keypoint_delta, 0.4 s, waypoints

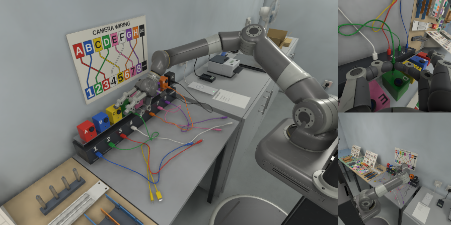R -156 559 743, -47 72 -52, -42 -70 -58, 2, tips 0 -17 159, 30 95 176, 0 9 161, -30 95 176. Base. Camera 1558, 0 60 80, 100 -1 0

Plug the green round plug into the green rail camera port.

R494501504496497500499503505t500518487i500502499m500472479r500500500 B500500500
